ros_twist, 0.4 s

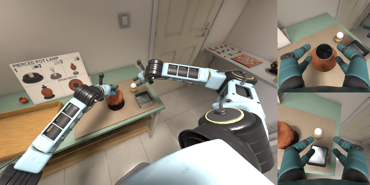R 519 -331 204, 63 -14 -77, 2 -98 19, 49, tips 19 -33 131, 19 33 131, -19 33 131, -19 -33 131. L 563 -130 193, 58 -52 -63, -67 -74 0, 65, tips 19 41 131, 19 -41 131, -19 -41 131, -19 41 131. Base. Camera 119 -45 628, 55 -37 -75, -55 -83 0

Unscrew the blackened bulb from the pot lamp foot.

right_twist: {linear: {x: 0.000, y: 0.002, z: 0.000}, angular: {x: 0.00, y: 0.00, z: 0.00}}
right_gripper: {position: 0.050}
right_thumb: {thumb_x: 0.000, thumb_y: 0.000, thumb_z: 0.000}
right_index: {index_x: 0.000, index_y: 0.000, index_z: 0.000}
right_middle: {middle_x: 0.000, middle_y: 0.000, middle_z: 0.000}
right_ring: {ring_x: 0.000, ring_y: 0.000, ring_z: 0.000}
left_twist: {linear: {x: 0.032, y: -0.030, z: -0.035}, angular: {x: 0.00, y: 0.00, z: 0.00}}
left_gripper: {position: 0.066}
left_thumb: {thumb_x: 0.000, thumb_y: 0.000, thumb_z: 0.000}
left_index: {index_x: 0.000, index_y: 0.000, index_z: 0.000}
left_middle: {middle_x: 0.000, middle_y: 0.000, middle_z: 0.000}
left_ring: {ring_x: 0.000, ring_y: 0.000, ring_z: 0.000}
cmd_vel: {linear: {x: 0.000, y: 0.000}, angular: {z: 0.000}}
